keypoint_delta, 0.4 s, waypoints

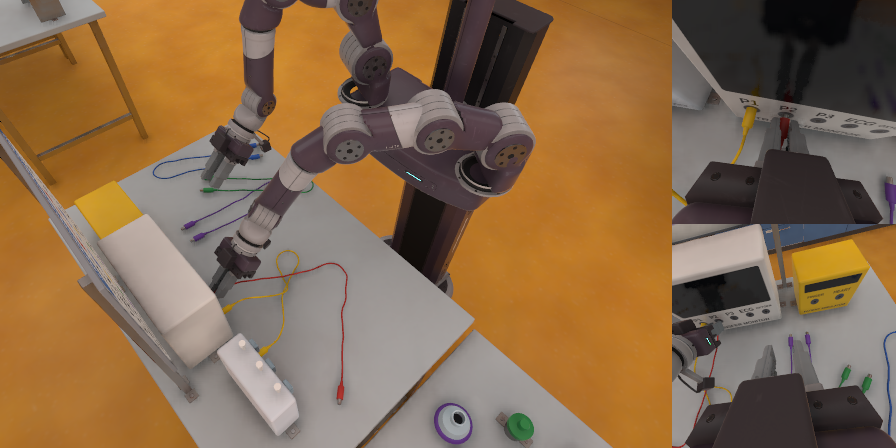R -290 778 708, -55 66 -51, -68 1 74, 28. L -259 895 464, -53 68 -50, -68 0 73, 13. Base. Camera 966, 2 80 59, 100 -2 0

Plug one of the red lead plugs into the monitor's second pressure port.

R500500499500500501500500501 L493500492508499490490499509 B500500500
